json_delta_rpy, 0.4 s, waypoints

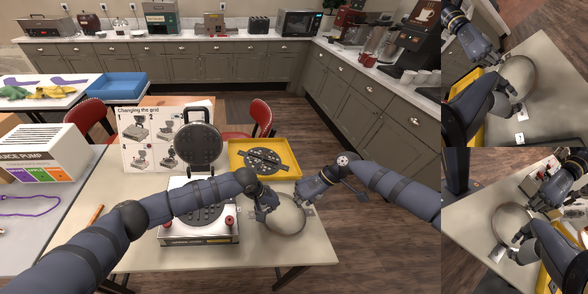R 447 -344 842, 1 -10 -99, -13 99 -10, 7, tips 15 31 124, 15 62 125, 6 44 74, -10 40 66, -21 39 59. L 425 -179 844, -1 10 -99, -14 99 10, 8, tips 15 -30 125, 15 -63 125, 6 -44 74, -10 -40 66, -22 -39 59. Base. Camera 132 -6 1465, 72 -5 -69, -6 -100 0

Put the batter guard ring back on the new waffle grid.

{"right": {"position": {"x": -0.6, "y": -0.4, "z": -18.2}, "rotation": {"roll": 0.0, "pitch": 0.0, "yaw": 0.5}, "grip": 0.08, "thumb": {"thumb_x": -0.3, "thumb_y": -0.5, "thumb_z": 0.1}, "index": {"index_x": 0.0, "index_y": 0.3, "index_z": -0.3}, "middle": {"middle_x": -0.1, "middle_y": -0.1, "middle_z": -0.3}, "ring": {"ring_x": 0.0, "ring_y": 0.0, "ring_z": 0.1}, "little": {"little_x": 0.2, "little_y": 0.0, "little_z": 0.1}}, "left": {"position": {"x": -1.4, "y": 1.3, "z": -19.8}, "grip": 0.09, "thumb": {"thumb_x": -0.2, "thumb_y": -0.1, "thumb_z": 0.0}, "index": {"index_x": -0.8, "index_y": -0.6, "index_z": -0.4}, "middle": {"middle_x": 0.0, "middle_y": 0.1, "middle_z": 0.0}, "ring": {"ring_x": 0.0, "ring_y": 0.0, "ring_z": -0.2}, "little": {"little_x": 0.2, "little_y": 0.0, "little_z": 0.0}}, "base": {"forward": -0.1, "left": 0.0, "turn_left": 0.0}}
